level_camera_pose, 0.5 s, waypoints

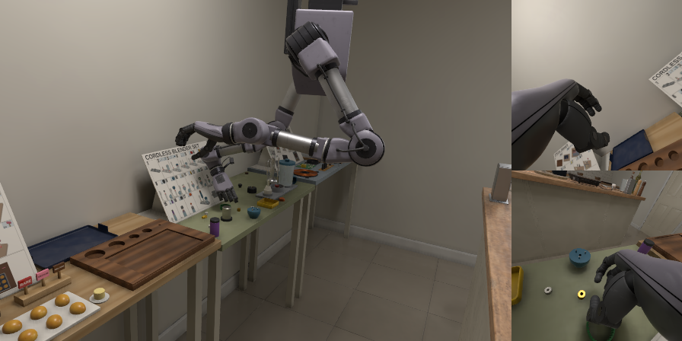R -66 568 1587, 35 92 14, 27 4 -96, 12, tips 15 27 108, 23 66 110, 5 44 74, -11 40 66, -27 38 59. L -191 248 1148, -66 74 12, 68 66 -33, 40, tips 15 -19 124, 23 -74 125, 5 -75 125, -13 -75 122, -34 -75 109. Base. Camera 1393, 1 26 97, 100 -6 0
R483642647535592514527504404012t500500500i500500500m500500500r500500500l500500500 L452562537434574512568566467040t500500500i500500500m500500500r500500500l500500500 B500500500

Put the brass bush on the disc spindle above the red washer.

R490651648534593514527505404013t499500500 Lm500501500
